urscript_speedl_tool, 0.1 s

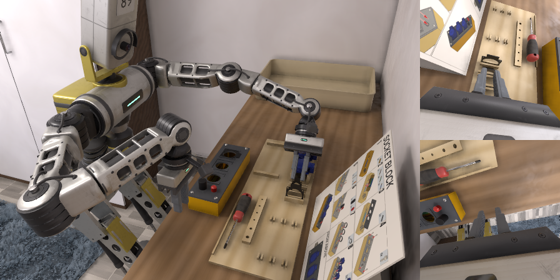R -93 575 664, 0 100 0, -40 0 -92, 24. L 239 636 839, -25 73 -64, -93 0 36, 16. Base. Camera 707, -2 51 86, 100 4 0

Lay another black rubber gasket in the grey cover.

speedl(in_tool([0.000, 0.000, 0.000, 0.00, 0.00, 0.00]), a=5) # right
rq_move(200) # right
speedl(in_tool([0.077, 0.001, -0.079, 0.00, 0.00, 0.00]), a=5) # left
rq_move(220) # left
set_base([0.000, 0.000, 0.00])
